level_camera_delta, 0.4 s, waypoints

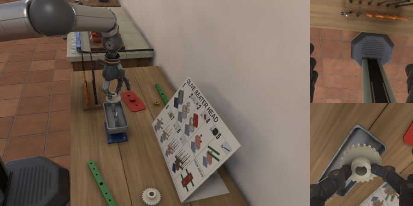R -138 561 818, -1 100 0, 54 1 84, 24, tips 0 -22 144, 23 78 145, 0 19 146, -23 78 145. L -396 388 1061, 0 100 0, 30 0 -95, 126, tips 0 76 145, 23 -74 147, 0 -74 147, -23 -74 147. Base. Camera 746, 4 59 81, 100 -8 0

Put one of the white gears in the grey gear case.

R500532500500500500485t500508498i500500500m500486495r500500500 L500500500500500500500
